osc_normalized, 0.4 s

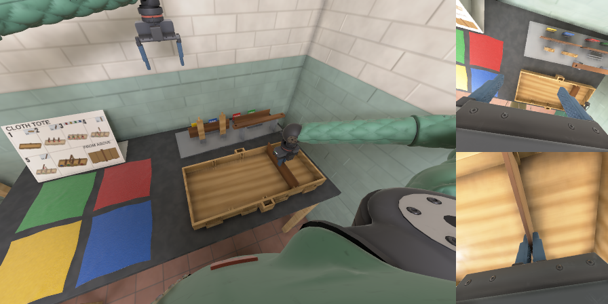R 499 -461 73, 0 0 -100, -2 -100 0, 5. L 796 -27 508, 0 0 -100, 0 -100 0, 110. Base. Head -20 48. Camera 137 -32 713, 62 -23 -75, -34 -94 0

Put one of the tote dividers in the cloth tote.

[0.001, -0.004, 0.008, 0.000, 0.000, 0.000, 1.00, 0.000, 0.000, 0.000, 0.000, 0.000, 0.000, -1.00, 0.000, 0.000, 0.000, 0.000, 0.000]
